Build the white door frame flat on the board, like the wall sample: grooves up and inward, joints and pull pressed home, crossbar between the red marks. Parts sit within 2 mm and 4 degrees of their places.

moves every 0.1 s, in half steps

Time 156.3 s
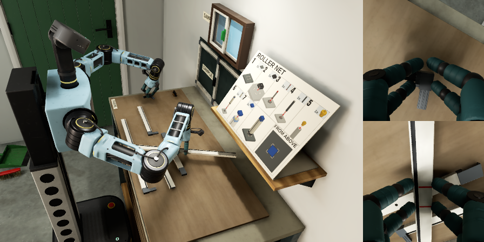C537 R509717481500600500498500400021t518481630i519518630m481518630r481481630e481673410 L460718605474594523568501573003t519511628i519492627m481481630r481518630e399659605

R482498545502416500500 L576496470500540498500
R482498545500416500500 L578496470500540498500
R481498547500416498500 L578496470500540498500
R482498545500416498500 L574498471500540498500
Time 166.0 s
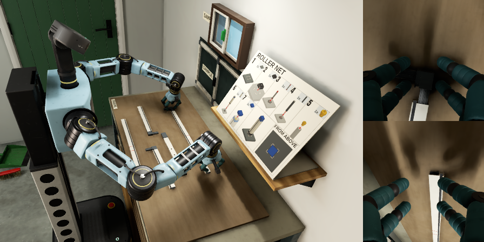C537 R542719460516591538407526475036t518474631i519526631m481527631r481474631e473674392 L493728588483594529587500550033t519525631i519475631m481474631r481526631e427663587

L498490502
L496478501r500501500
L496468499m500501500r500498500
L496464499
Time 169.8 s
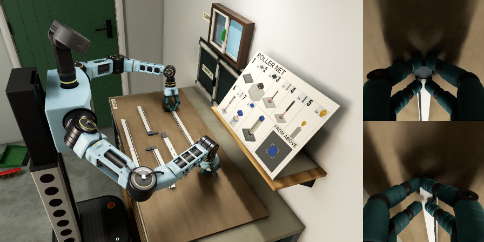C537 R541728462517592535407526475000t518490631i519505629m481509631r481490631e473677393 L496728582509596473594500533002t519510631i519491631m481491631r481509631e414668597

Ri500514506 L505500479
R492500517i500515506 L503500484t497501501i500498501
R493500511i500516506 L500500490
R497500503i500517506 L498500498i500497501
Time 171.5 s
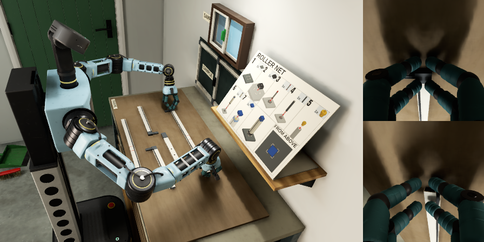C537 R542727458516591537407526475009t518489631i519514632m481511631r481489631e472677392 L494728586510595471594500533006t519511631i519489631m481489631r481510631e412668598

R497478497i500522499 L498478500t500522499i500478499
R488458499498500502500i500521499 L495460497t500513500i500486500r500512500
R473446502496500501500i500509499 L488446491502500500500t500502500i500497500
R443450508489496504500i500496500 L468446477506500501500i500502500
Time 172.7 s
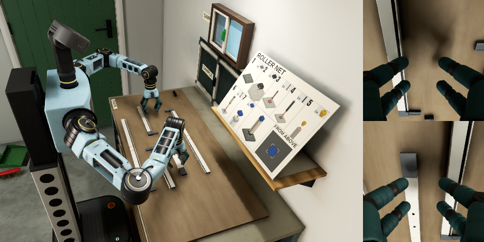C537 R499720463504600509407507464038t518473631i519527631m481526631r481473631e470673387 L464721564503600494594499533037t518526631i519473631m481473631r481527631e396663605

R416510510482498508500 L437508453513500507500
R449504507489498506500 L461502473
hold
hold
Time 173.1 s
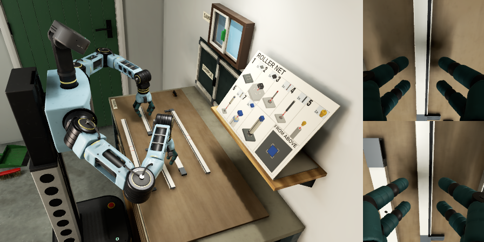C537 R489721464501600500407501463037t518473631i519527631m481526631r481473631e471675390 L457721558500600500594500534037t518526631i519473631m481473631r481527631e396663605

hold
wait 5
R500500498
hold
hold
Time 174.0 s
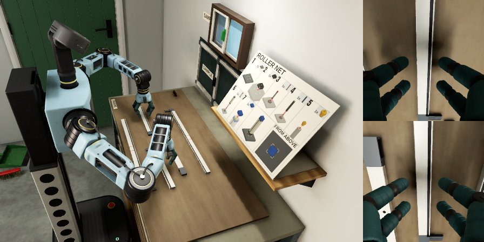C537 R489722464500600500407500463037t518473631i519527631m481526631r481473631e471675390 L456722558500600500594500533037t518526631i519473631m481473631r481527631e396663605

hold
hold
R498514500 L498514500
R498528498 L498528500
R497540497 L498540500
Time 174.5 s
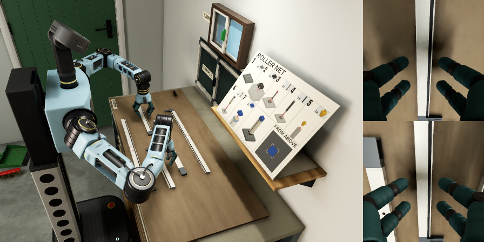C537 R489722464500600500407500463037t518473631i519527631m481526631r481473631e471676390 L456722558500600500594500533037t518526631i519473631m481473631r481527631e396663605

R497542497 L500542500
R498536498e498502500 L498536500
R498528500e500502502 L498528500
hold
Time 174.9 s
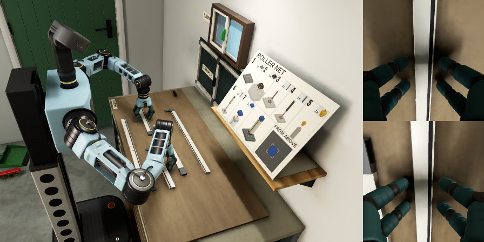C537 R489729464500600500407500463037t518473631i519527631m481526631r481473631e471677390 L456729558500600500594500533037t518526631i519473631m481473631r481527631e396665605

hold
hold
hold
R498502500t500512500i500488500m500489500r500512500 Lt500489500i500511500m500511500r500489500
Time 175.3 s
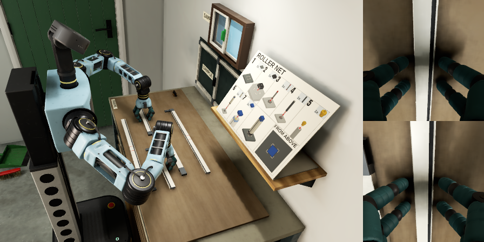C537 R489730464500600500407500463037t518474631i519526631m481526631r481473631e471677390 L456730558500600500594500533036t518526631i519474631m481474631r481526631e396666605

Rt500504499i500494499m500494499r500506499 L500500498t500498499i500504499m500505499r500496499
R498502502t500510497i500485495m500484495r500516495 Lt500492498i500513497m500513497r500487497
Rt500515494i500477490m500476490r500524490 Lt500487495i500521492m500521492r500478492
Rt500516494i500477490m500476490r500524490 Lt500484495i500523491m500524490r500476490
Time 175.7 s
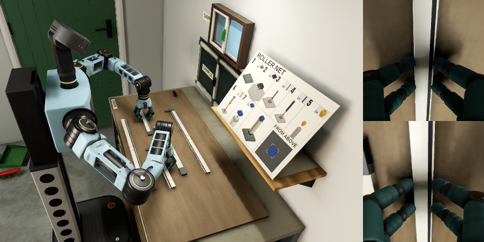C537 R489730464500600500407500463020t518482630i519517629m481518630r481482630e471677390 L457730558500600500594500533020t518519630i519483630m481482630r481518630e397666605

Ri500479492m500478491
Rt500514495
hold
R498498498 L498498500
R498490498 L498488500
R498476498 L498476500
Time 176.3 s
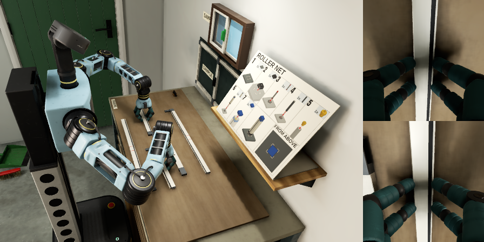C537 R488730464500600500407500463019t518482630i519518630m481518630r481482630e471677390 L457730558500600500594500533019t518518630i519483630m481483630r481518630e397666605

R498454498 L496454501
R503436495 L494438509500502500500
R521438478500506500500 L485438542500506500500
R543450454500512500500 L475450576502514500500
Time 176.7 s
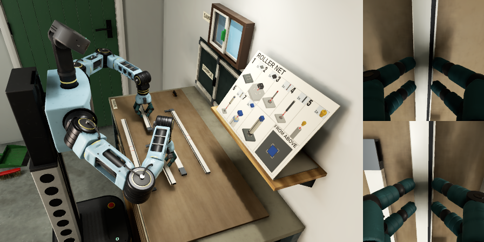C537 R489722464500600500407500463019t518482630i519518630m481518630r481483630e471674389 L456722560500600500595500533019t518518630i519483630m481483630r481518630e395663606

R575470422500530500500 L468470597500530500500
R601484397500546500500 L468484597500546500500
R614492382500564500500i500478491r500522491 L477494569500564500500
R614498382500576500500 L485498540502574500500
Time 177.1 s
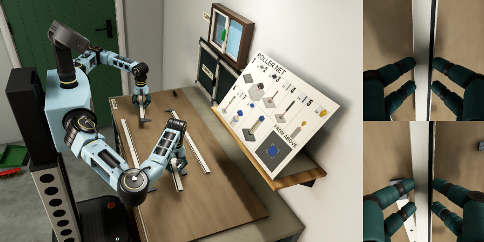C537 R503719450500600500401500483019t518482630i519518630m481518630r481483630e467670383 L451719574500600499599500513019t518518630i519483630m481483630r481518630e383661608

R593500402498584500500 L495500515502582500500
R567500429498586500500 L497498505502584500500
R538498459498588500500 L498498502502586500500
R516498481498588498500 L496498499500586500500e502496500
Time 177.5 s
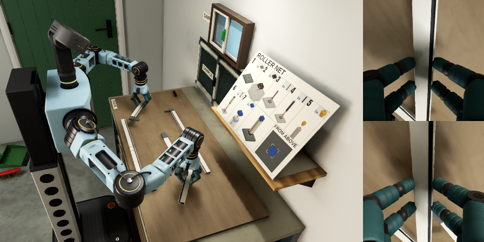C537 R516719438499600500404499528019t518482630i519518630m481518630r481483630e465669380 L451719576500600500595500469019t518518630i519483630m481483630r481518630e381661608

R504498493498588498500 L496500499500586500500
R498500498498586498500 L498500500500584500500
R498500500500586500500 L498500500500584500500
R498498500500586500500 L498498500500586500500
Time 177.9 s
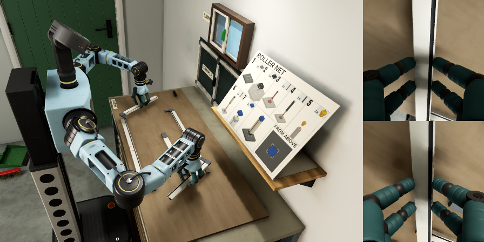C537 R516719437500600500427500568019t518482630i519518630m481518630r481483630e465669380 L451719576500600500571500430019t518518630i519483630m481483630r481518630e381660608

R498498500500586500500 L498498500500586500500
R498498500500586500500 L498498500500584500500
R498500500500580500500 L498500500500578500500
R498504500500572500500 L498504500500570500500
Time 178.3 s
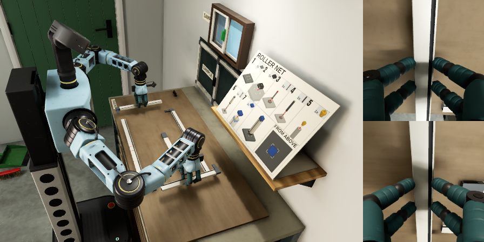C537 R516719437500600500465500594019t518482630i519518630m481518630r481483630e465670381 L451719576500600501533501406019t518518630i519483630m481483630r481518630e381660608

R498514500500554500500 L498514500500554500500
R498524500500536500500 L498524500500536500500
R498534500e500500500 L498534500
R498542500500508500500e498504500 L498542500
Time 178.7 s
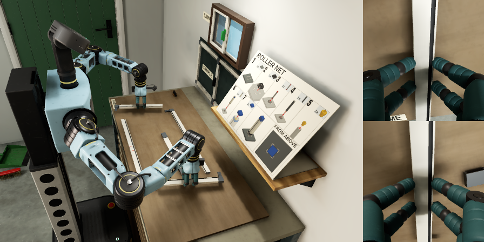C537 R516722437499600500489500599019t518482630i519518630m481518630r481483630e465671381 L451722576500600501510501400019t518518630i519483630m481483630r481518630e382661608

R498546500500504498500 L498544500
R498544500 L498544500
R498536500 L498534500
R498524500 L498524500
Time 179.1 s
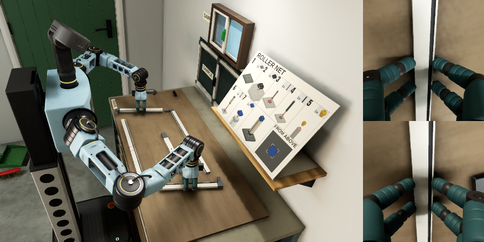C537 R517729437500600500490500600019t518482630i519518630m481518630r481483630e465672381 L451729576500600501509501400019t518518630i519483630m481483630r481518630e382663608

hold
R498506500 L498506500
hold
L498500500500502500500
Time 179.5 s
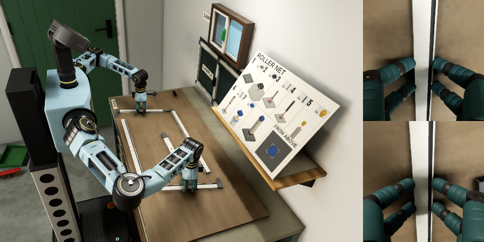C537 R517730437500600500491500600019t518482630i519518630m481518630r481483630e464672381 L451730576500600501509501400019t518518630i519483630m481483630r481518630e382663608

hold
hold
hold
R488502497 L508500500500498500500
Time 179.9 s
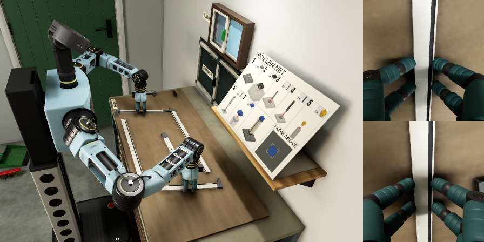C537 R517730437500600500491500600019t518482630i519518630m481518630r481483630e464672381 L451730576500600500508500400019t518518630i519483630m481483630r481518630e382663608

R480504498 L516500500e521496498
R476504497 L520500500
R478504497 L516502500500498498500
R485504501 L511502496
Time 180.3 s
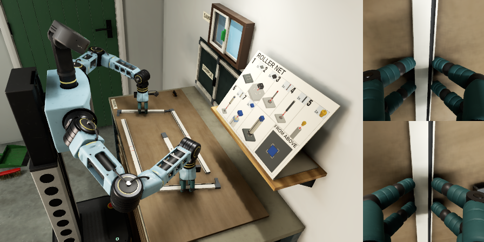C537 R514730437501600500491500600019t518482630i519518630m481518630r481483630e463672379 L453730576500600500509500400019t518518630i519483630m481482630r481518630e385663608

R489504506 L506500491
R494504509 L503500488
R495504511 L503502488
R495504513500496500500 L501502486500496500500
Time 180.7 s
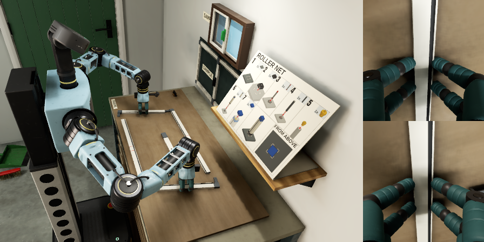C537 R513730438500600500491500600019t518482630i519517630m481518630r481482630e463672379 L454730575500600501510501400019t518518630i519482630m481482630r481518630e386663607

R493504515500492500500 L503502486500492500500
R489504512500490500500 L507502487500490500500
R486504509500490500500 L512500490500490500500
R486504507500490500500 L512500490500490498500
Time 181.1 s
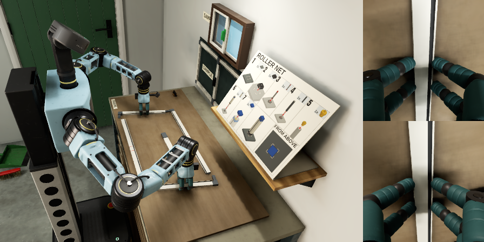C537 R512730439501600500486500599019t518482630i519517630m481518630r481482630e464672380 L455730573500600500514501401019t518518630i519482630m481482630r481518630e388663607

R489504506500492500500 L510500492500490498500
R485504503500494502500 L511500496500492498500
R484504498 L512502503
R484504497 L511502505
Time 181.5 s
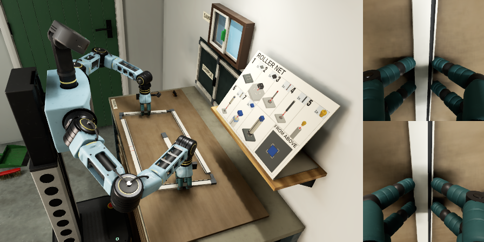C537 R510730440500600500483500599019t518482630i519517630m481518630r481483630e463672379 L457730573500600501518501402019t518518630i519483630m481482630r481518630e390664607

hold
hold
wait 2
R496504499500498500500 L500502498500498500500
R496504501500496500500 L503502495500496500500
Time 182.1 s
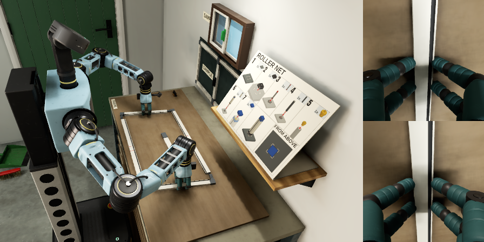C537 R510730439500600500483500598019t518482630i519517630m481518630r481482630e463672379 L458730573500600501519501402019t518518630i519483630m481482630r481518630e390664607

R495504503 L504502493500494500500
R495504505500494500500 L502502492500494500500
hold
hold
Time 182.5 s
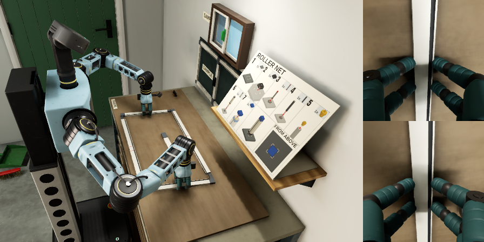C537 R509730440500600500480500598019t518482630i519517630m481518630r481482630e463672379 L459730572500600501522501402019t518518630i519483630m481482630r481518630e391664606

R494504501 L502502498
R490504500 L506502501
R488504497 L508502502
R490504498
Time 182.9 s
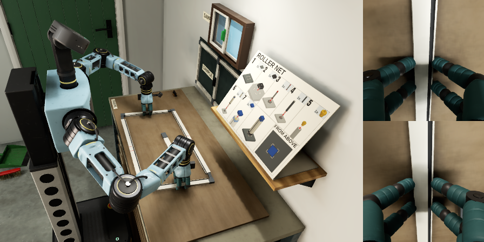C537 R508730440501600500480500598019t518482630i519517630m481518630r481482630e462672379 L459730572500600500522500402019t518518630i519483630m481482630r481518630e392664606

R494504501500498502500 L502502498500498498500
R497504503500496502500 L498502498500496498500
R497504505 L497502495
R499504506500494500500 L497502493500494500500
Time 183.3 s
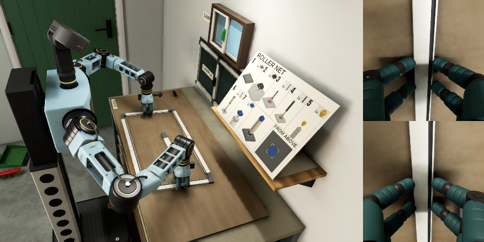C537 R508730440500600500479500598019t518482630i519517630m481518630r481482630e463672379 L460730572500600501523500403019t518518630i519483630m481482630r481518630e392664606

hold
hold
hold
Rt500513496i500478490m500477490
R498504502
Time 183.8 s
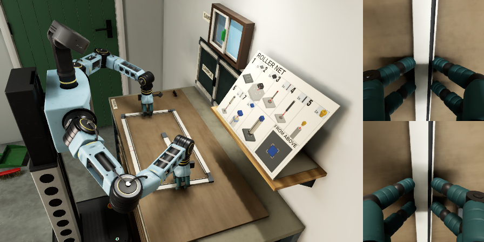C537 R508730440500600500477500597019t518482630i519517630m481517630r481482630e463672379 L460730571500600501525501403019t518518630i519483630m481482630r481518630e393664606

hold
hold
R497504503502496500500 L498502498500498500500
R499504506502494500500 L497502493500496500500
R498504508502492500500 L498502491500494500500
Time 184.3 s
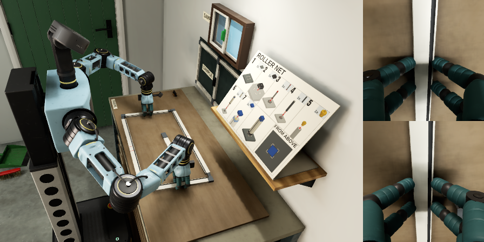C537 R508730441500600500475500597019t518482630i519517630m481517630r481482630e463672379 L460730571500600501526501404019t518518630i519483630m481482630r481518630e393664606

R498504510500492500500 L498502491500492500500
R498506510500492500500 L498502491500492500500
R498506510500492500500 L498502491500492500500
R498506510502490500500 L498502489500492500500
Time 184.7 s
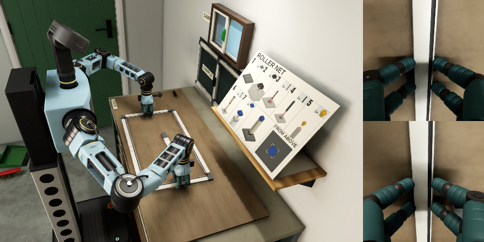C537 R508730442501600499472501596019t518482630i519517630m481517630r481482630e463672380 L460730570500600501530501405019t518518630i519483630m481482630r481518630e393665606

R498506510502490500500 L498502489500492500500
R498506510502490500500 L498502491500492500500
R498506510502492502500 L499502494498492500500
R496506507502492502500 L499502494498492500500
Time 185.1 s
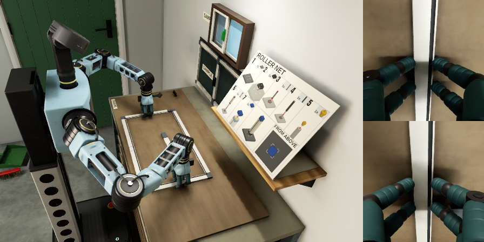C537 R508730443500600500467500595019t518482630i519517630m481517630r481482630e464673380 L460730568500600500534500406019t518518630i519483630m481482630r481518630e394665606

R497506505502490500500 L499502496500492500500
L498502498500492500500
R498506502 L498502500
hold
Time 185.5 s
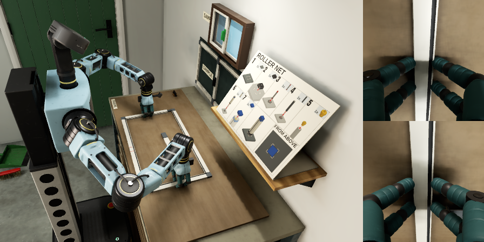C537 R508730443501600500464500593019t519482630i519517630m481517630r481482630e464673381 L460730568500600500537500407019t518518630i519483630m481482630r481518630e394665606

hold
R500504502500498502500t500510497i500484494m500484494r500518493 Lt500490497i500516494m500517494r500484494
Rt500503499i500494498m500494498r500506498 L498500502t500497499i500506498m500506498r500494498
Rt500499500i500501500m500501500r500499500 Lt500501500i500499500m500499500r500501500
Rt500497500i500503500m500503500r500497500 Lt500503500i500497500m500497500r500503500
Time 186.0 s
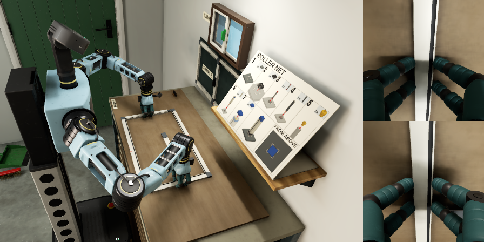C537 R508730444500600499464501593021t519481630i519518630m481518630r481481630e464673381 L460730568500600500538500407021t518519630i519482630m481481630r481519630e394665606

R498504500t500495500i500505500m500505500r500495500 Lt500504500i500495500m500495500r500504500
R498502500t500494501i500507501m500508501r500493501 L500498500
R498494500t500493501i500509501m500509501r500493501 L498492498r500503500
R498484500t500493501i500509501m500509501r500493501 L498480498
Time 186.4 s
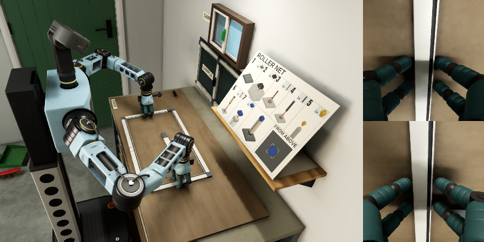C537 R508730444500600499463500593029t519477630i519522630m481522630r481477630e464673381 L460730568500600500538500407029t518523630i519478630m481478630r481522630e394665606

R498462500t500494501m500508501r500494501 L498460498t500502500i500498500m500497500r500503500
R497442503502498500500t500499500i500501500m500502500r500499500 L497442495500498498500t500502501i500497501m500497501r500503501
R500436518500488500500t500502500i500498500m500499500r500501500 L495438478500488500500t500502501
R503444542500474500500 L490446455500474500500t500502501i500498501
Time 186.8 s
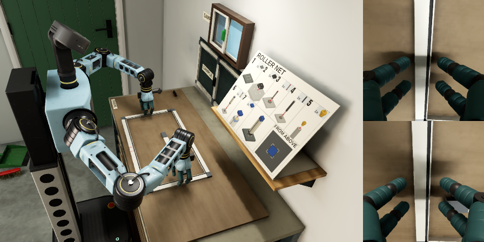C537 R508723444500600500462500593041t519471631i519528631m481529631r481472631e465671381 L459723568500600500539500408034t518525631i519475631m481474631r481525631e393663606

R512462583500452500500m500498500 L486462415500452500500
R518478621500430500500r500501500 L482478379500430500500i500499500e564500479
R522488650500414500500 L477488347500414500500e589504467
R524492669502402498500 L472492330498404500500
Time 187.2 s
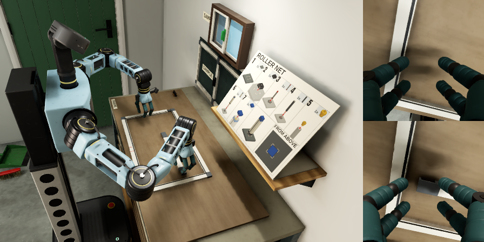C537 R510719460499600500436500577038t519473631i519527631m481527631r481473631e474674393 L458718552500600501566500424036t518526631i519474631m481474631r481526631e402662604

R522492679502396498500 L470494321498398500500
R523492683502394498500 L469494317498396500500
R523494683500394498500 L467498316498394500500
R523500683502394498500 L469502317498396500500
